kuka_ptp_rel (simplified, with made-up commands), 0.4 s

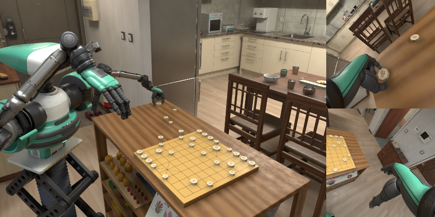R joints 121 46 -64 99 -97 107 -129, 466 -172 428, 0 0 -100, 100 0 0, 96, tips 15 -12 123, 21 106 124, 4 106 125, -13 107 122, -28 104 102. L joints 87 109 -110 52 128 -34 -24, 183 857 14, 1 -1 -100, -68 -74 0, 30, tips 15 -16 124, 15 -78 125, 6 -44 74, -10 -40 66, -21 -39 59. Torso joints 253. Base. Camera 892 -798 751, -35 85 -40, 93 37 -2

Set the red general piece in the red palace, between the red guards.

R: PTP_REL {A1 -0.05, A2 0.25, A3 0.07, A4 0.12, A5 0.06, A6 -0.04, A7 -0.08}
L: PTP_REL {A1 -1.30, A2 0.31, A3 1.88, A4 0.92, A5 -1.33, A6 -0.18, A7 1.39}
L: GRIP(20.8)
L: SET_thumb({thumb_x -0.6, thumb_y -7.6, thumb_z -0.5})
L: SET_index({index_x 0.0, index_y 7.7, index_z 0.3})
